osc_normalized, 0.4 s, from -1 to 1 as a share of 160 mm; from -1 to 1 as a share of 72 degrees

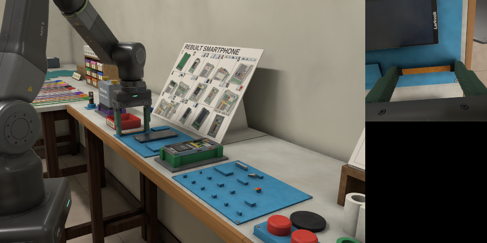R 340 282 19, 0 0 -100, -92 -39 0, 82. Camera 340 -779 333, 14 95 -27, 99 -14 0

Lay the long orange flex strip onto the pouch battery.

[0.091, -0.148, 0.178, 0.000, 0.000, 0.000, -0.45]
